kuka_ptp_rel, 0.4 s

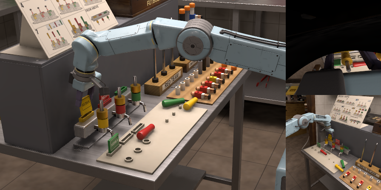R joints -12 71 -4 33 -17 73 -10, 815 139 144, 25 4 -97, -1 -100 -4, 55. Torso joints 576. Base. Camera 8 1260 741, 42 -82 -39, -89 -44 -4

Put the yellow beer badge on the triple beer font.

PTP_REL {A1 0.48, A2 2.26, A3 -0.14, A4 -3.74, A5 -0.37, A6 1.83, A7 -0.97}
GRIP(47.5)
